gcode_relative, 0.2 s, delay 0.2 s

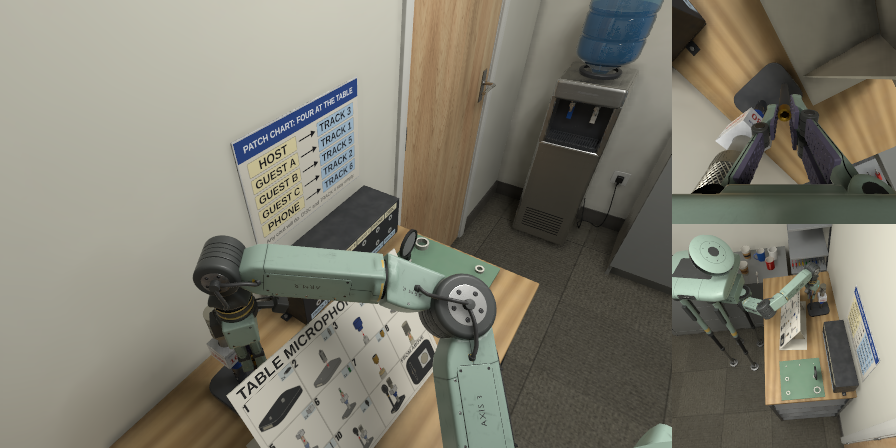R 705 66 175, 0 0 -100, -93 38 0, 15. Base. Camera 266 166 828, 62 -45 -64, -62 -78 -6

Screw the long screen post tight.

G91 G1 X0.0 Y0.0 Z0.0 A0.0 B0.0 C0.0 S25.8
